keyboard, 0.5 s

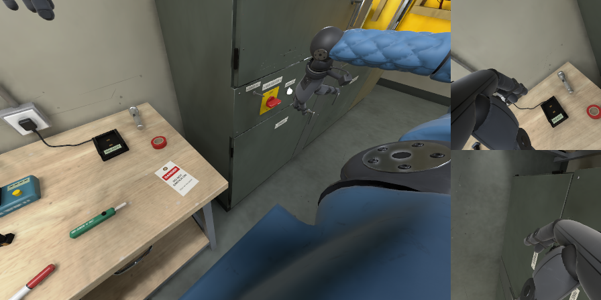R 326 316 538, 76 56 34, -64 75 18, 96, tips 17 -13 122, 29 106 123, 6 107 125, -18 107 121. L -280 35 338, 0 100 0, 65 0 -76, 96, tips 17 13 122, 29 -106 123, 6 -107 125, -18 -107 121. Camera 514, 0 72 69, 100 0 0

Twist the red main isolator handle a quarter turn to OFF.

R> d51 f45 s14 k9 q13 l13
